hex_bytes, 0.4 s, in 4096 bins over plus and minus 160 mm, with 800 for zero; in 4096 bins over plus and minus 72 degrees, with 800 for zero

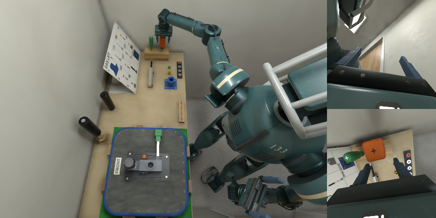R 18 768 931, -1 98 22, 100 2 -2, 66. L 348 543 -23, 11 -99 -5, -59 -2 -81, 110. Base. Camera 964, 2 89 45, 100 -3 0

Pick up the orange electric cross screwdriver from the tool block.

9527D69A38038007F1661800800800800800800000800800800
